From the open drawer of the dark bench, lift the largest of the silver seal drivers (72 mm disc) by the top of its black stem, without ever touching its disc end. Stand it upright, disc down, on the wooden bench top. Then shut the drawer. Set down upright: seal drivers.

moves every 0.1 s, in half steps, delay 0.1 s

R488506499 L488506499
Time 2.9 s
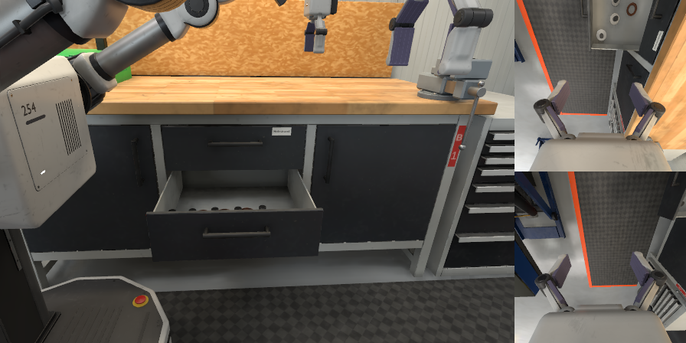C524 R545508338500600500494500600096e471485333 L537508461500600500494500600096e463485457

L488516499501502498500
L486534498499504498492
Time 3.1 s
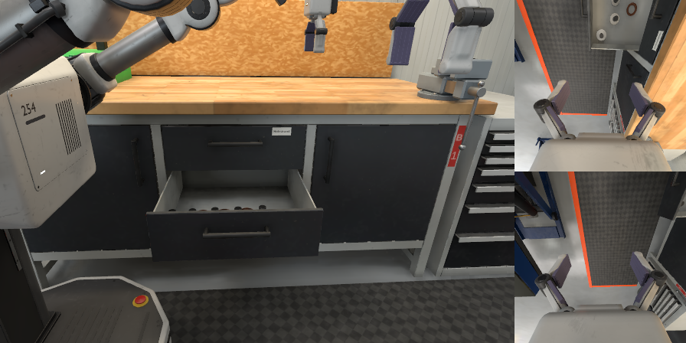C524 R545508338500600500494500600096e472486333 L537508461500600500494500600096e464487457

L482554499500510494500
L484578499498514491491
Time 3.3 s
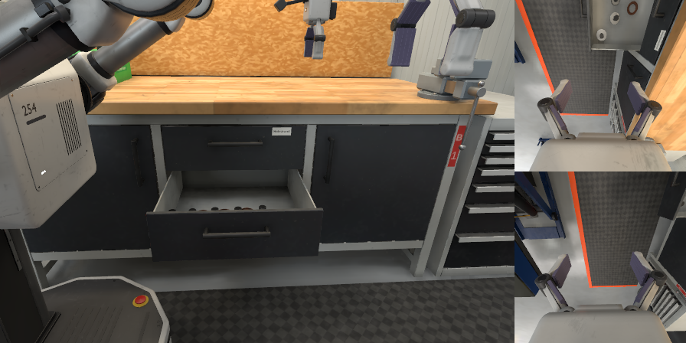C524 R545508338500600500494500600096e472487333 L536512461500600500496500600088e460480457

L487598501497518489500
L489610501497520487494
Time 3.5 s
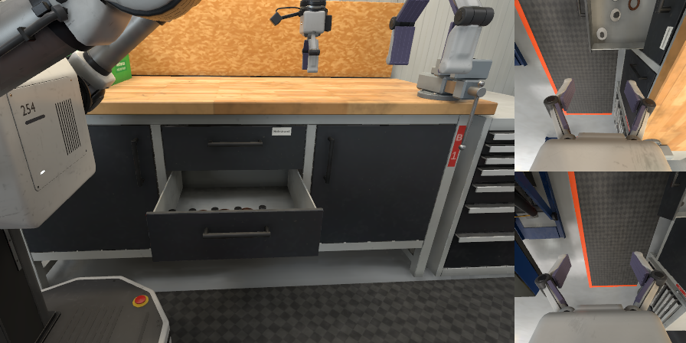C524 R545508337500600500494500600096e472487333 L535521461503600499501501600082e455474457

L489612501497522487500
L490612499497520487494
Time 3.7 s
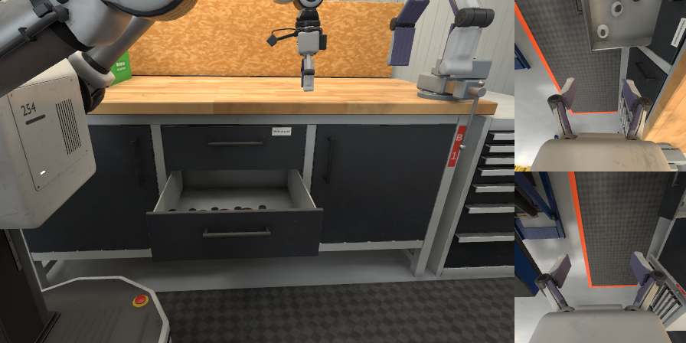C524 R545508338500600500494500600096e472487333 L534533461508600498509502600076e452471457

L490612499497520487500
L490614499497522487493
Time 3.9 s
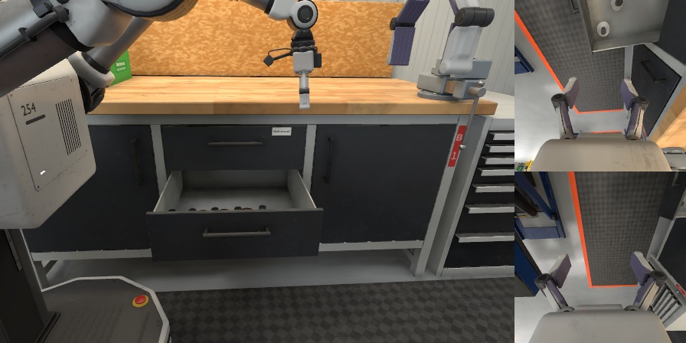C524 R545508338500600500494500600096e472487333 L533544461512599496516502599070e451470458

L491612502497522487500
L491614502497520487494
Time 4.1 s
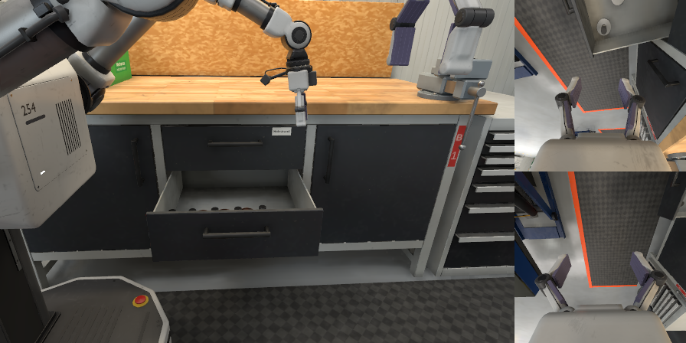C524 R545508338500600500494500600096e472487333 L533555461515599494524502597063e452471459

L492614500497520487500
L492614500497522487495
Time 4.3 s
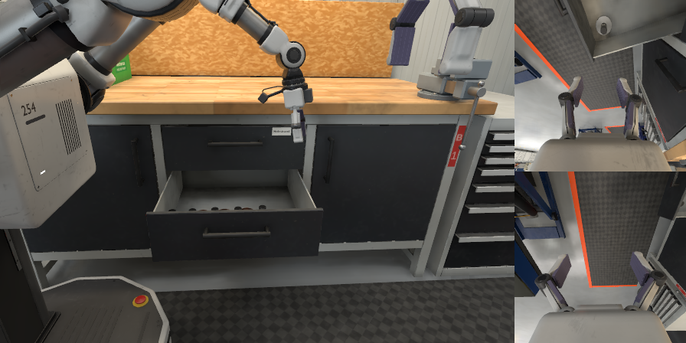C524 R545508338500600500494500600096e472487333 L532564462518598492529502596057e454473460

L492614500497520487500
L492614500499518489500
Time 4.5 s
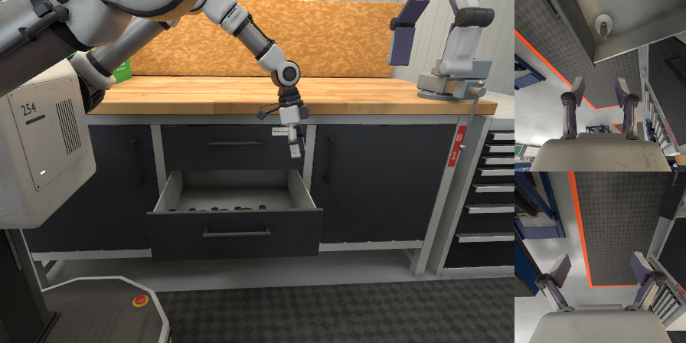C524 R545508338500600500494500600096e472487333 L531579461522597489538502592052e457477462

L494614500498514491500
L496614501
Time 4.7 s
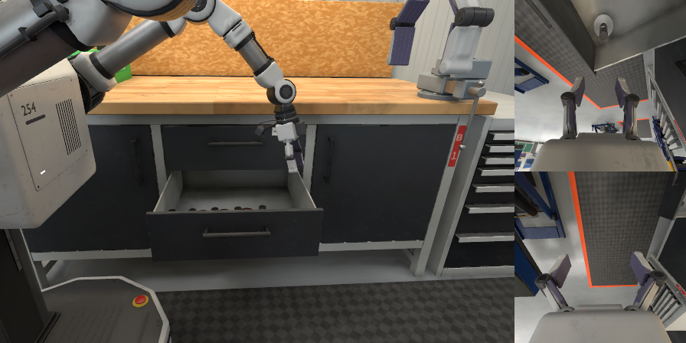C524 R545508338500600500494500600096e472487333 L531590461525596487544500590052e461483464

L496612501
L498604499
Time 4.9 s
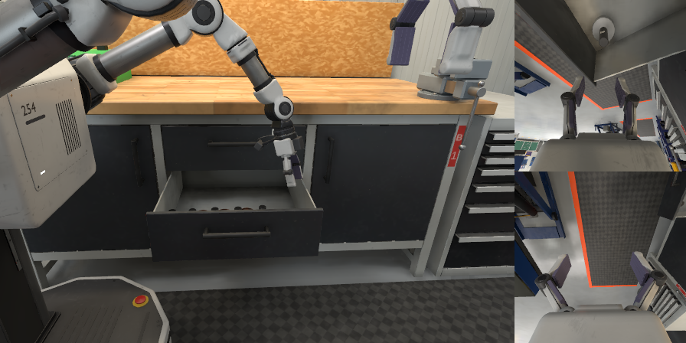C524 R545508338500600500494500600096e472487333 L531602462526596486545501589052e465490465

L499586498
L498560499
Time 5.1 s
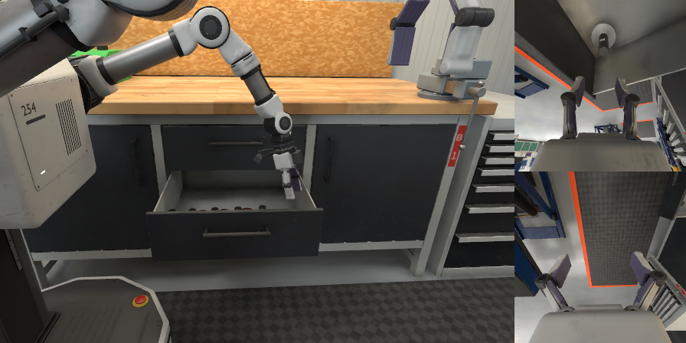C524 R545508338500600500494500600096e472487333 L531612462526596486545501589052e469497465

L498534499
hold
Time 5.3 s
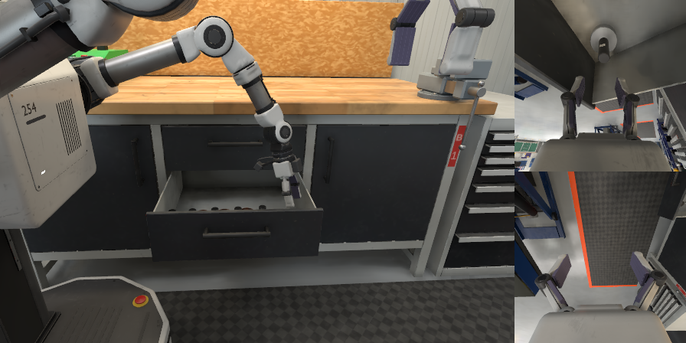C524 R545508338500600500494500600096e472487333 L531617462526596486545501589052e471502465

hold
hold
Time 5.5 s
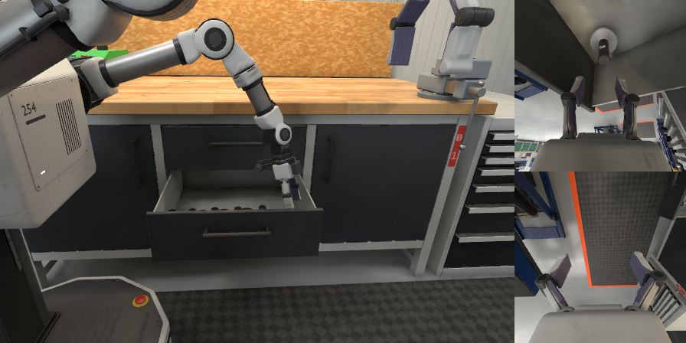C524 R545508338500600500494500600096e472487333 L531618462526596486545500589052e471504465

L498502499
hold
L496504499
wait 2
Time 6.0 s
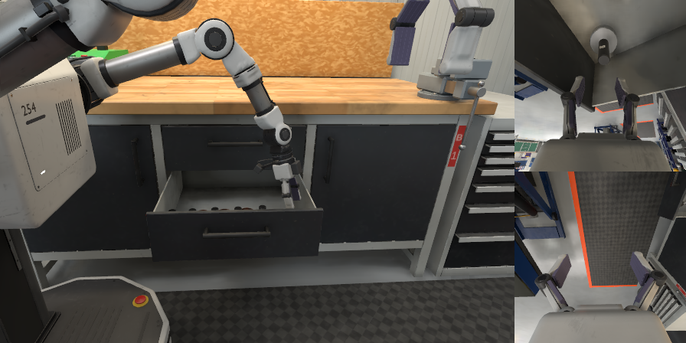C524 R545508338500600500494500600096e472487333 L531618462526596486545500589052e471504465

L498504499
L500516500
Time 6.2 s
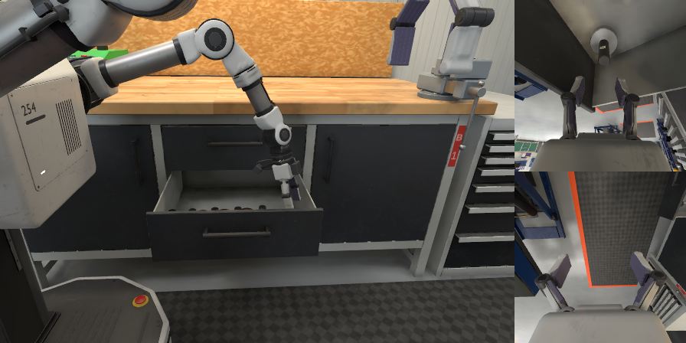C524 R545508338500600500494500600096e472487333 L530619462526596486545500589052e471504465

L504532501502500501500
L505550504
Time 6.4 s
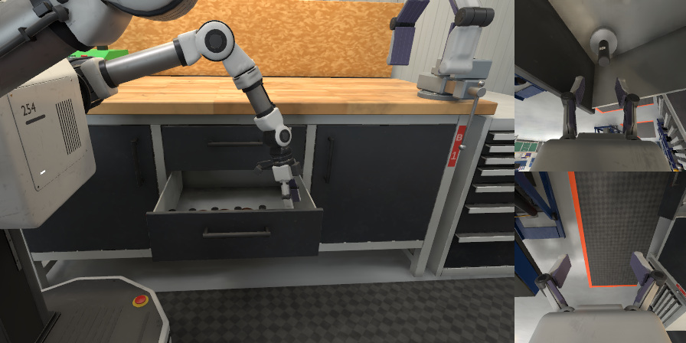C524 R545508338500600500494500600096e472487333 L531620462526596486545500589052e472505465

L505560504
L501564502
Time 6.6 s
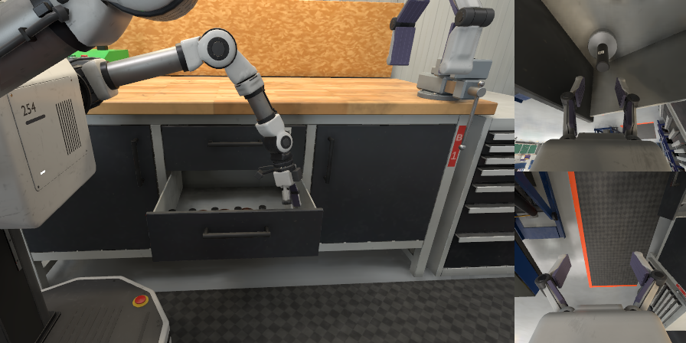C524 R545508338500600500494500600096e472487333 L531626462525596487545500589052e473509465

L499560502
L498552499
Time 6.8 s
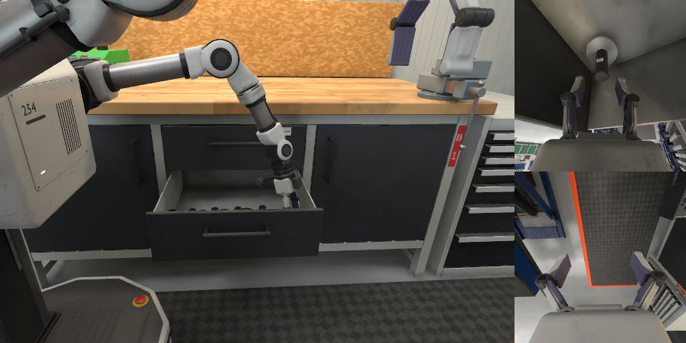C524 R545508338500600500494500600096e472487333 L532632462525596487545500589052e475515465

L498540499
L498524499
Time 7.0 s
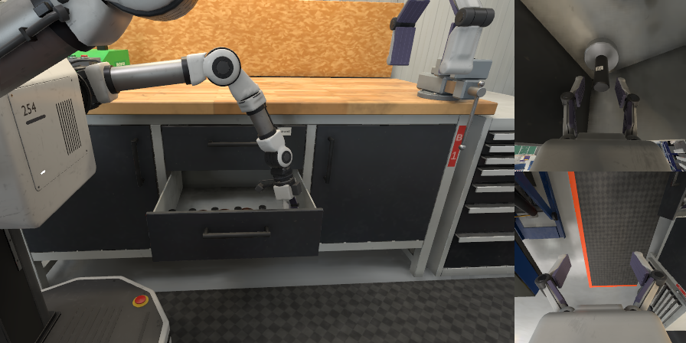C524 R545508338500600500494500600096e472487333 L532637462525596487545500589052e475520465

hold
hold
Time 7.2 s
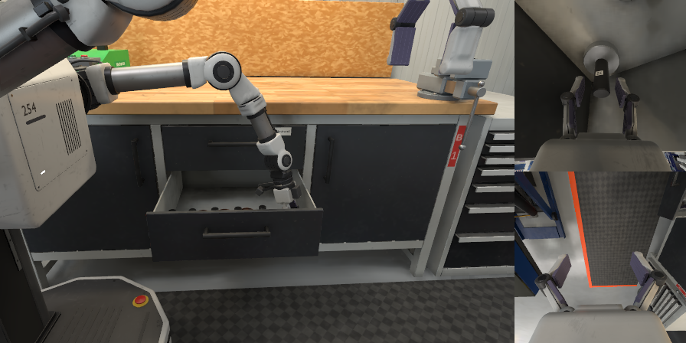C524 R545508338500600500494500600096e472487333 L532639462526596487545500589052e476523465

L498500499501500498460
L498500499501500498460
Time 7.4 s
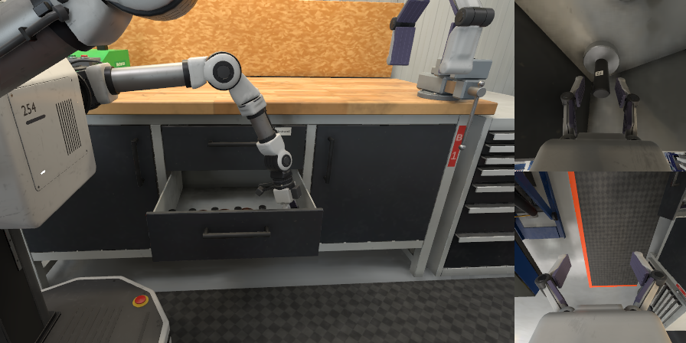C524 R545508338500600500494500600096e472487333 L532639462526596487545500589052e476523465

L496500499500500500460
L496500499500500500463
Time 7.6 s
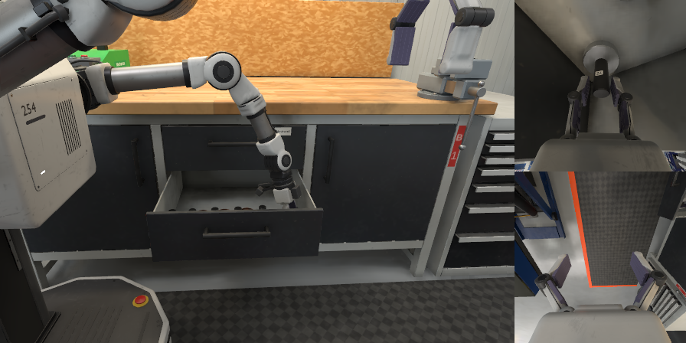C524 R545508338500600500494500600096e472487333 L532639462526596487545499589026e476523465

hold
hold
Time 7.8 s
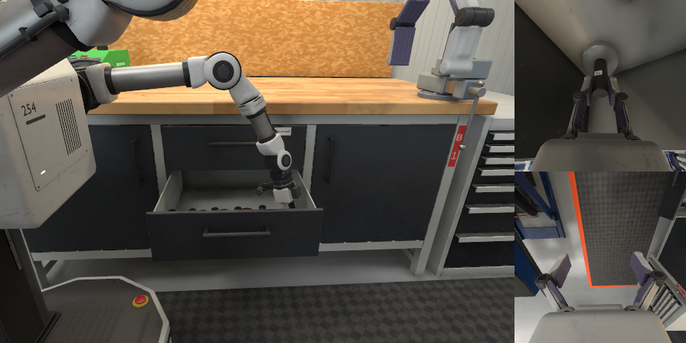C524 R545508338500600500494500600096e472487333 L532639462526596487545499589025e476522465

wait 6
L498484499
L498464499
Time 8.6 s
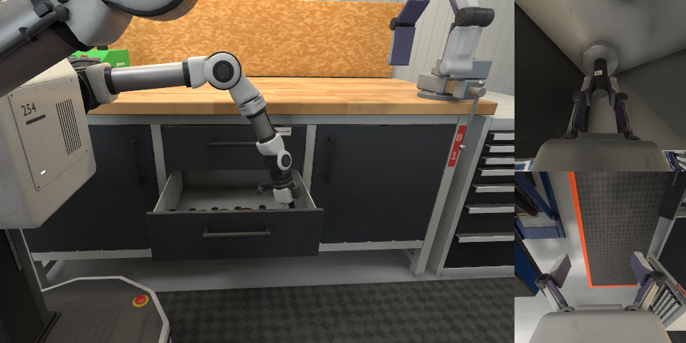C524 R545508338500600500494500600096e472487333 L532639462526596487545499589025e476522465

L498436499
L496414499
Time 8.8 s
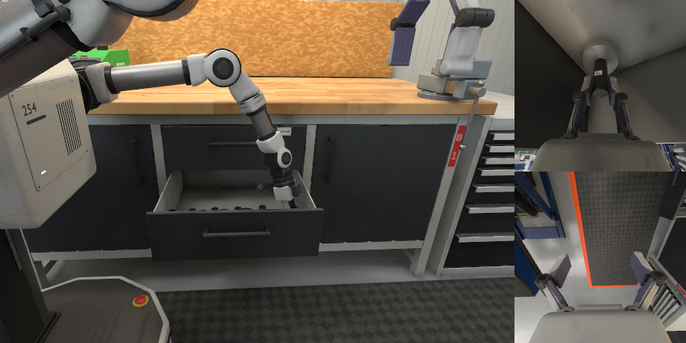C524 R545508338500600500494500600096e472487333 L532637462526596487545499589025e475519465

L498396499
L498386499
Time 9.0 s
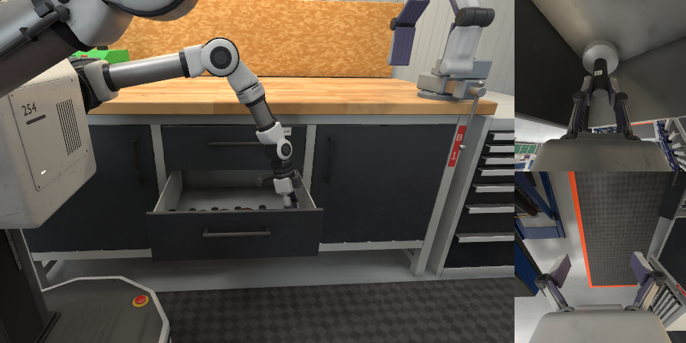C524 R545508338500600500494500600096e472487333 L532628462526596487545499589025e474512465

L498384499
L498380499
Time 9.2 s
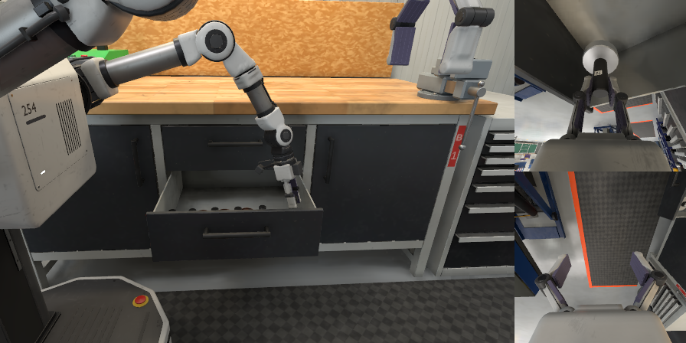C524 R545508338500600500494500600096e472487333 L532616462526596487545499589025e471503465

L495382503
L495382505
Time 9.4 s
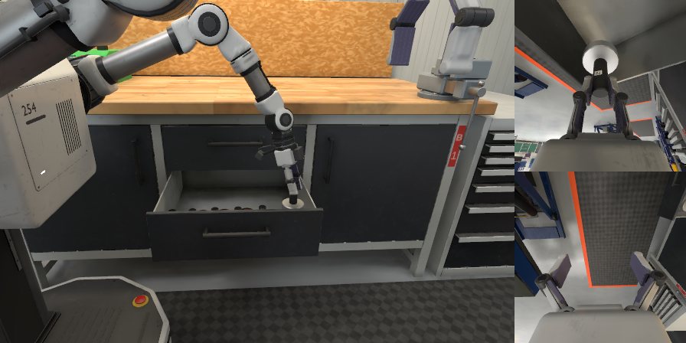C524 R545508338500600500494500600096e472487333 L532604462526596487545499589025e467493465

L492382506
L490382507
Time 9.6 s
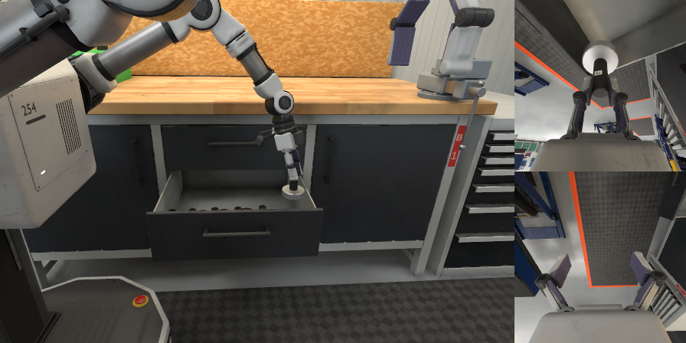C524 R545508338500600500494500600096e472487333 L531592463526596487545499589025e462485465

L487380511
L484382512
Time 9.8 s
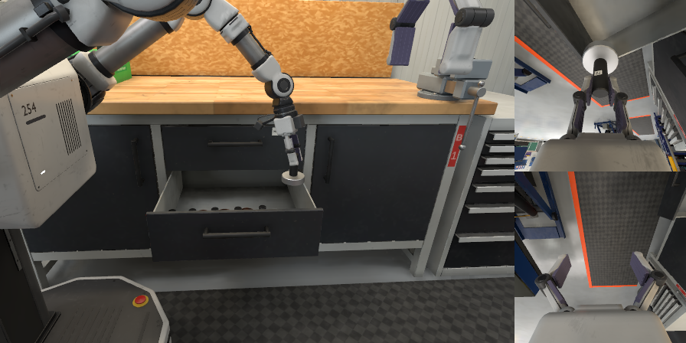C524 R545508338500600500494500600096e472487333 L530583463526596487545499589025e457478466

L482384512
L484384514
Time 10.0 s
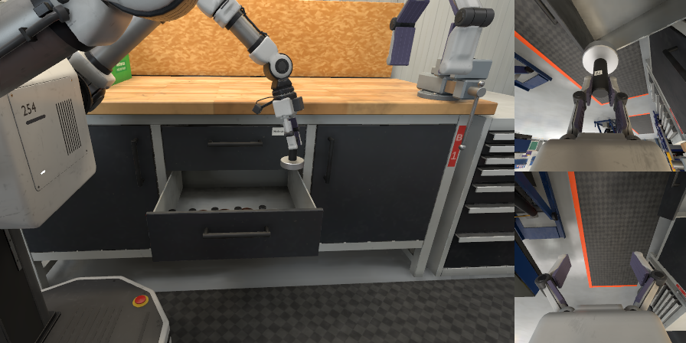C524 R545508338500600500494500600096e472487333 L529568465526596487545499589025e451471467

L482384518
L483384524
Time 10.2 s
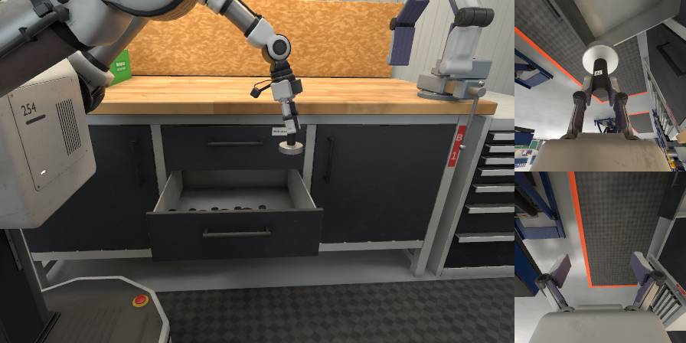C524 R545508338500600500494500600096e472487333 L527559466526596487545499589025e445466468

L481390536
L480398550
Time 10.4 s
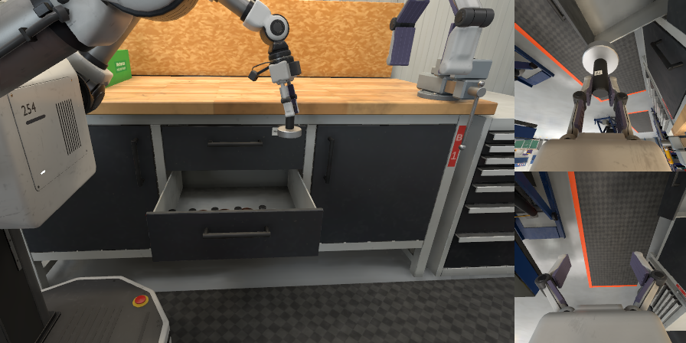C524 R545508338500600500494500600096e472487333 L525544469526596487545499589025e439461469

L478412571
L477426587
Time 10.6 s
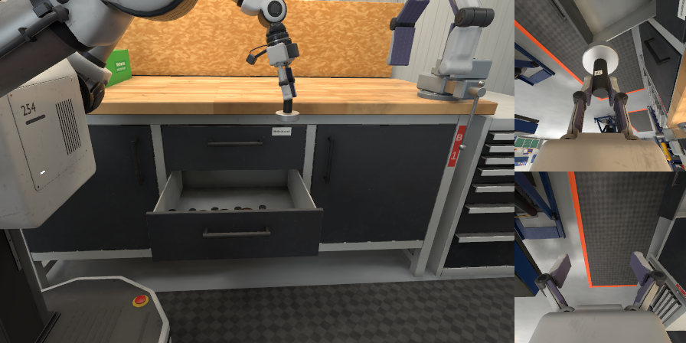C524 R545508338500600500494500600096e472487333 L524534473526596487545500589025e434459473

L477446602
L480464609
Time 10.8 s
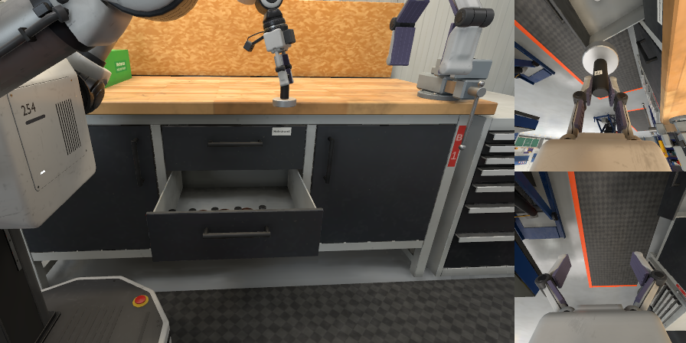C524 R545508338500600500494500600096e472487333 L521526482526596487545500589025e430458479

L481482613
L480492615
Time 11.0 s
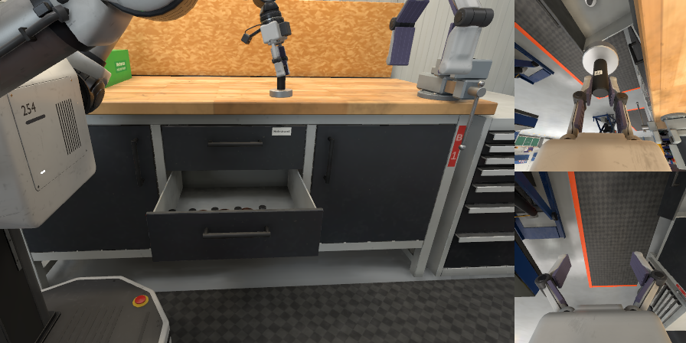C524 R545508338500600500494500600096e472487333 L519522493526596487545500589025e428460487

L479498619
L479500617
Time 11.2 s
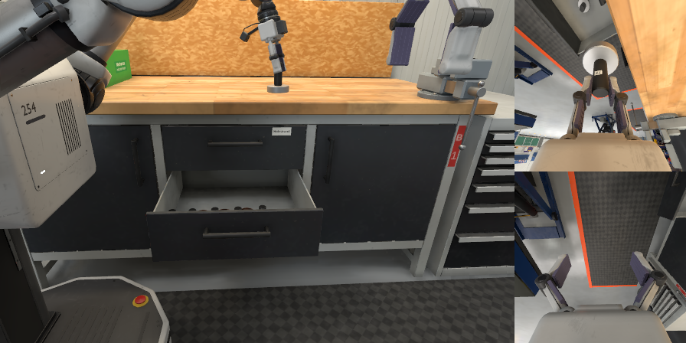C524 R545508338500600500494500600096e472487333 L518521505526596487546500589025e427463494

L481500617
L481504613
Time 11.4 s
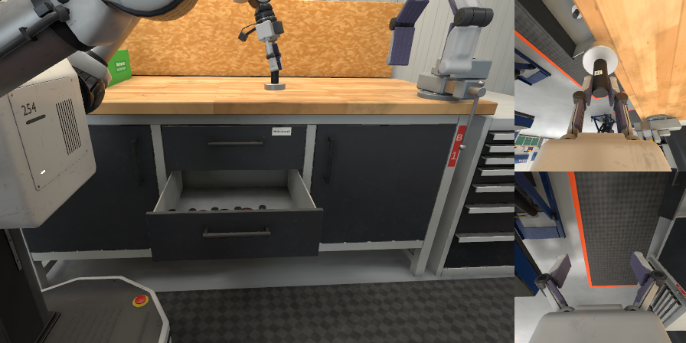C524 R545508338500600500494500600096e472487333 L516521514526596486545500589025e426467501

L484522593
L486538571
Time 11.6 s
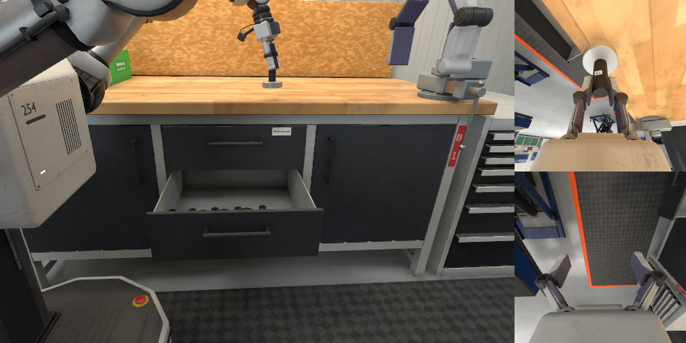C524 R545508338500600500494500600096e472487333 L514521529526596486545500589025e427471506

L491542539
L494538515
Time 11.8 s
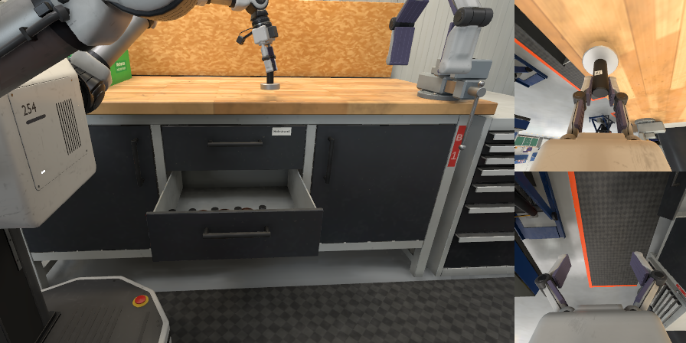C524 R545508338500600500494500600096e472487333 L513525537526596487545500589025e427475510

L496528501
L496520499
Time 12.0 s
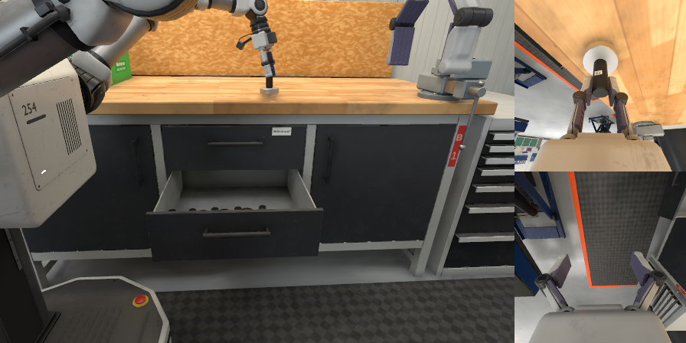C524 R545508338500600500494500600096e472487333 L513529539526596487545500589025e427477511

L496512499
hold
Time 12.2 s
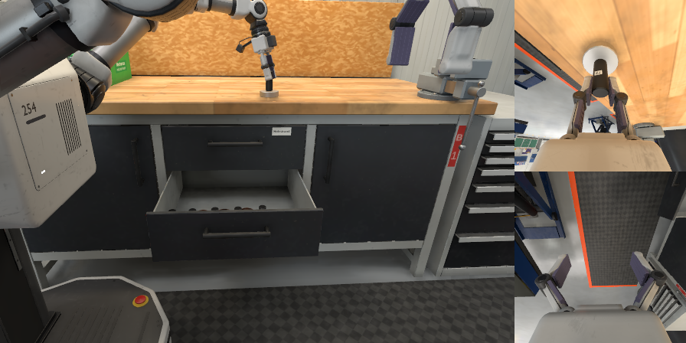C524 R545508338500600500494500600096e472487333 L513531539526596487545499589025e427477512

hold
L497500497
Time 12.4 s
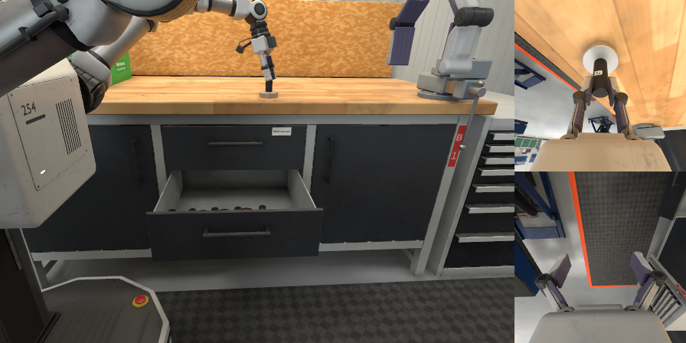C524 R545508338500600500494500600096e472487333 L513531539526596487545500589025e427478512

hold
hold
hold
L497498497
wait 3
L497498497500500500534
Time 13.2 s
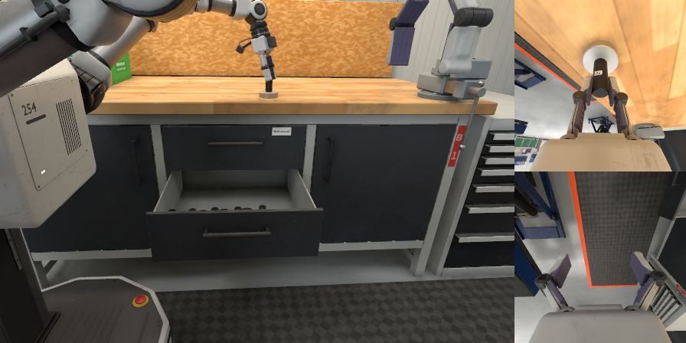C524 R545508338500600500494500600096e472487333 L513531539526596487545500589025e427477512

L497500497
hold
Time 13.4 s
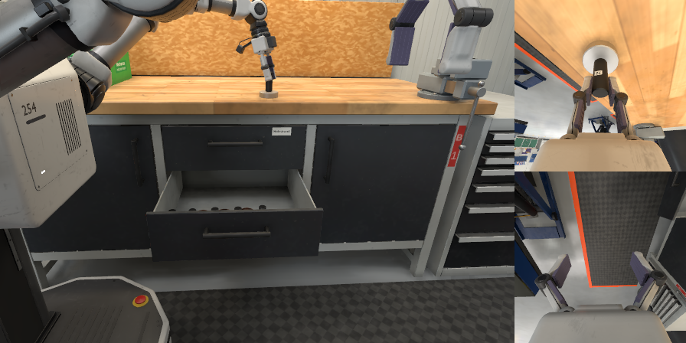C524 R545508338500600500494500600096e472487333 L513531539526596487545500589029e427477512

hold
hold
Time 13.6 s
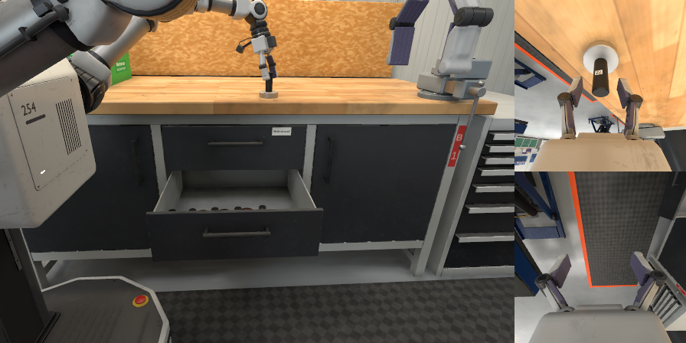C524 R545508338500600500494500600096e472487333 L513531539526596487545500589059e427477512

L496492499
L496476499
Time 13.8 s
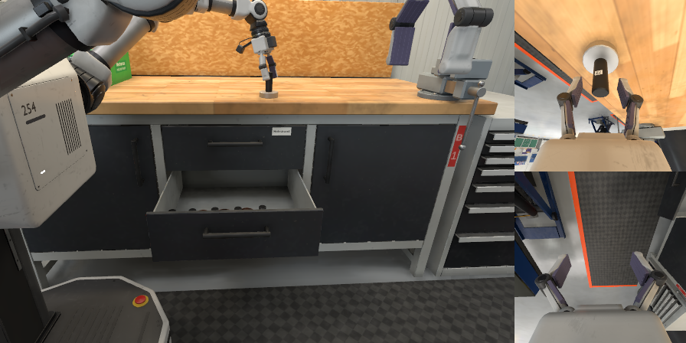C524 R545508338500600500494500600096e472487333 L513531539526596487545500589059e427477512

L497452495
L496432486500498500495
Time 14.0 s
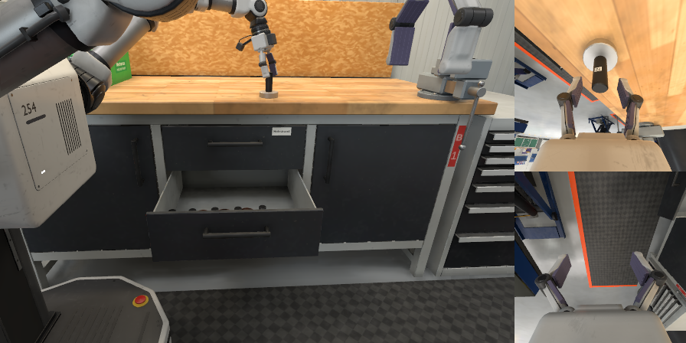C524 R545508338500600500494500600096e472487333 L513528539526596487545500589059e427477512

L489438459501496504500
L481466422504492509494
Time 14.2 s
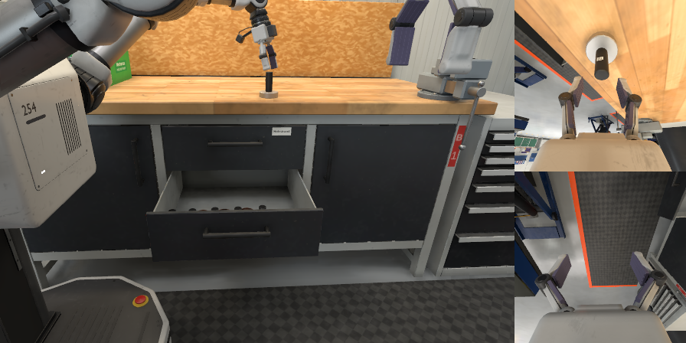C524 R545508338500600500494500600096e472487333 L513520538526596487544500590054e428476510

L474494393503490513500
L470506386502490515495
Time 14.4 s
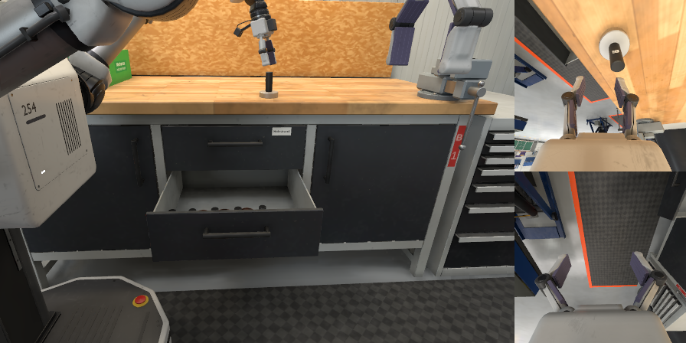C524 R545508338500600500494500600096e472487333 L511518528523597490542500591050e425471506

L470514386502490515500
L473522389502490515495
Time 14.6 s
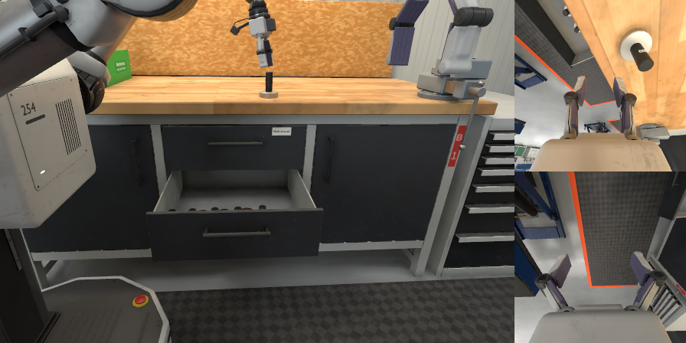C524 R545508338500600500494500600096e472487333 L508519517518598491538501592045e422465501

L473534389502490515500
L473544390501488517496
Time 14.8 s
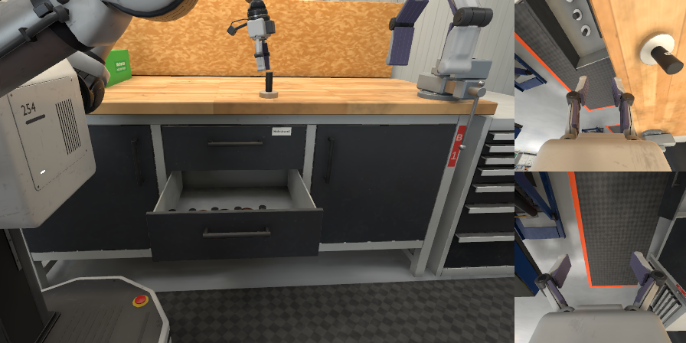C524 R545508338500600500494500600096e472487333 L506520508515599493536501593040e421461496

L475558397501488517500
L477568406500490515495
